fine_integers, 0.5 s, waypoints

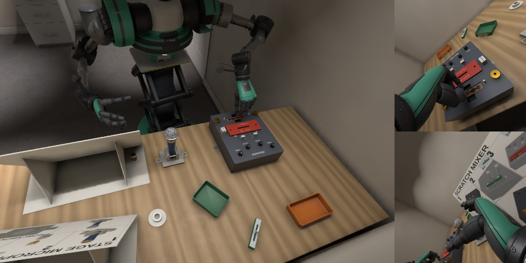R 393 -299 213, 45 88 16, 89 -46 0, 96, tips 15 -12 123, 21 106 124, 4 106 125, -13 107 122, -28 104 102. L 503 162 121, 1 0 -100, -98 17 -1, 6, tips 15 -32 125, 16 -62 126, 6 -44 75, -10 -40 66, -21 -39 60. Base. Camera 983 -368 744, -54 36 -76, 48 88 8
39308,-29903,21268,-13999,-8573,-16529,9600,1493,-1202,12307,2112,10563,12425,394,10632,12533,-1255,10667,12163,-2812,10436,10223,50346,16174,12102,-20141,24034,-118,617,1540,-3169,12481,1569,-6210,12578,645,-4362,7470,-987,-4007,6607,-2145,-3899,5958,0,0,0

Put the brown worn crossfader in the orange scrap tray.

39313,-29897,21265,-13996,-8573,-16531,9600,1492,-1200,12307,2113,10562,12425,393,10631,12533,-1256,10666,12164,-2813,10435,10223,50393,16085,9178,-20143,24045,-123,0,1446,-3837,12489,1666,-5467,12592,643,-4357,7475,-991,-4013,6565,-2126,-3901,5965,11,6,-1
